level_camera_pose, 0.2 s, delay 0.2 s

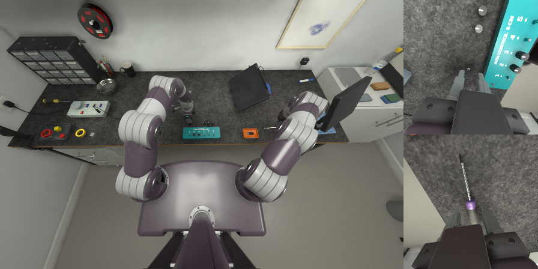R 538 798 460, 14 99 0, -1 0 100, 50. L -86 784 495, 0 100 0, 1 0 -100, 30. Base. Head 0 64. Camera 856, 0 90 43, 100 0 0
R635700365514599500499500600050 L478696374500600500501500400030 B500500500 E500500

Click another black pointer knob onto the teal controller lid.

L478701374500600501501501400030
